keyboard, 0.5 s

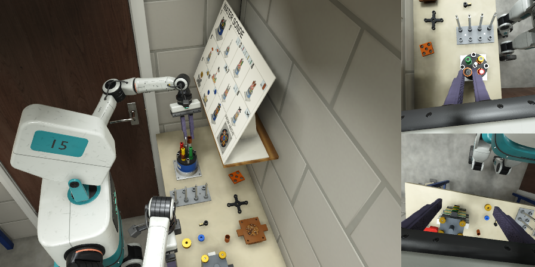R -98 992 436, 0 100 0, -25 0 97, 128. L -47 1050 996, 10 94 -33, -95 -1 -30, 20. Base. Camera 1254, 0 72 70, 100 -1 0

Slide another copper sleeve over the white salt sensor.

L> d1 f52 x19
